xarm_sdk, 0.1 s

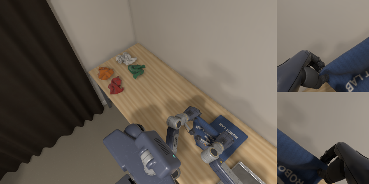R 494 -102 412, 42 2 -91, 91 3 42, 6, tips 13 34 124, 22 54 126, 4 56 125, -13 49 122, -27 50 109. L 493 102 411, 42 -1 -91, -91 3 -42, 4, tips 18 -39 124, 21 -60 125, 4 -55 126, -13 -52 121, -27 -53 109. Base. Camera -60 -205 1516, 29 53 -80, 78 -61 -13
right.set_servo_cartesian([494.0, -102.3, 412.0, 155.0, -0.1, 91.9])
right.set_gripper_position(55)
right.move_thumb(13.4, 33.8, 123.6)
right.move_index(21.6, 54.4, 125.8)
right.move_middle(4.4, 55.8, 125.5)
right.move_ring(-12.5, 49.4, 121.9)
right.move_little(-27.2, 50.5, 109.5)
left.set_servo_cartesian([492.7, 102.5, 411.3, -154.9, 0.0, -91.8])
left.set_gripper_position(34)
left.move_thumb(18.2, -38.7, 124.0)
left.move_index(21.3, -60.2, 125.1)
left.move_middle(3.7, -55.0, 126.0)
left.move_ring(-13.0, -51.6, 121.2)
left.move_little(-27.1, -53.5, 109.2)
base.move(0.0, 0.0, 0.0)

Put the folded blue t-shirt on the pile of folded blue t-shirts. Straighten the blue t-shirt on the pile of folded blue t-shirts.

right.set_servo_cartesian([495.5, -101.4, 411.6, 155.1, 0.1, 91.8])
right.set_gripper_position(0)
right.move_thumb(15.8, 44.3, 120.8)
right.move_index(20.3, 47.8, 123.7)
right.move_middle(4.5, 51.9, 123.7)
right.move_ring(-12.3, 49.3, 121.4)
right.move_little(-27.0, 50.4, 109.5)
left.set_servo_cartesian([494.2, 103.3, 410.7, -154.9, -0.2, -91.8])
left.set_gripper_position(0)
left.move_thumb(16.3, -50.0, 120.0)
left.move_index(21.1, -55.1, 123.5)
left.move_middle(4.5, -49.9, 123.3)
left.move_ring(-13.0, -51.7, 121.2)
left.move_little(-27.1, -53.5, 109.1)
base.move(-8.5, -13.5, -1.1)
